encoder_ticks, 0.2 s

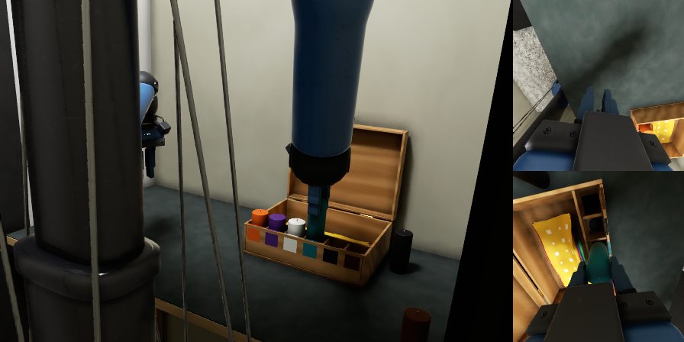R joints -20 13 87 0 -101 110, 493 -65 164, 0 0 -100, -100 0 0, 43. L joints 29 -5 117 0 -112 38, 354 366 203, 0 0 -100, 92 -39 0, 18. Torso joints 844. Base. Camera -446 -421 527, 84 47 -27, 50 -86 4
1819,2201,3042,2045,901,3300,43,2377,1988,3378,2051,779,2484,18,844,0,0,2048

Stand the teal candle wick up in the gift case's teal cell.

1818,2200,3032,2045,913,3301,34,2377,1987,3378,2051,779,2484,18,844,0,0,2048
